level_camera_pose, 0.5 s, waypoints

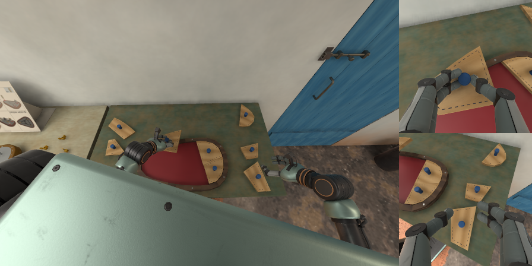R 311 615 204, -30 78 55, 88 0 47, 44, tips 0 -31 146, 12 30 147, -12 29 146. L -171 670 351, 24 75 62, 93 0 -36, 13, tips 0 15 145, 12 -15 147, -12 -15 146. Base. Camera 776, 0 86 51, 100 0 0
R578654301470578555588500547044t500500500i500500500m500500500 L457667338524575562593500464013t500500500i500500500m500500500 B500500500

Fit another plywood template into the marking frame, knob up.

R578654301470578555588500547043t500501499 L458676328533576557588498452000t500483493i500513495m500512495
